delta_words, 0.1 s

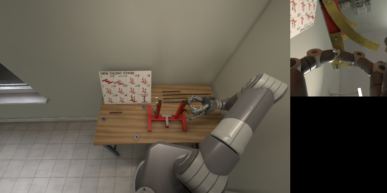R 296 730 421, -100 0 3, -3 -26 -96, 7, tips 0 -19 159, 30 99 175, 0 11 161, -30 100 175. Base. Camera 982, 0 83 55, 100 0 0

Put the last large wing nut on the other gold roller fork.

R left 1 up 13 tipaway 0 close 7t500505497i500500500m500492496r500500500 B500500500
